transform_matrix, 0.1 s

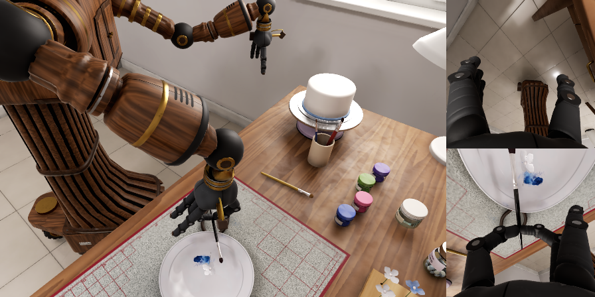R 442 -543 79, -10 6 -99, -99 -14 10, 0, tips 0 -11 129, 23 86 142, 0 7 131, -23 86 142. L 699 236 87, 0 0 -100, 0 -100 0, 126, tips 0 76 145, 23 -74 147, 0 -74 147, -23 -74 147. Camera 430 -948 668, 7 74 -67, 100 -9 1
right matrix: 0.134 -0.986 -0.104 0.442 -0.988 -0.140 0.059 -0.543 -0.073 0.095 -0.993 0.079; gripper: 0.000; thumb: 0.000 -0.011 0.129; index: 0.023 0.086 0.142; middle: 0.000 0.007 0.131; ring: -0.023 0.086 0.142
left matrix: 1.000 0.000 -0.001 0.699 0.000 -1.000 0.000 0.236 -0.001 0.000 -1.000 0.087; gripper: 0.126; thumb: 0.000 0.076 0.145; index: 0.023 -0.074 0.147; middle: 0.000 -0.074 0.147; ring: -0.023 -0.074 0.147

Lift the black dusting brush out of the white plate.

right matrix: 0.134 -0.985 -0.104 0.443 -0.988 -0.141 0.060 -0.543 -0.073 0.095 -0.993 0.080; thumb: 0.000 -0.008 0.127; index: 0.023 0.089 0.140; middle: 0.000 0.000 0.127; ring: -0.023 0.089 0.140
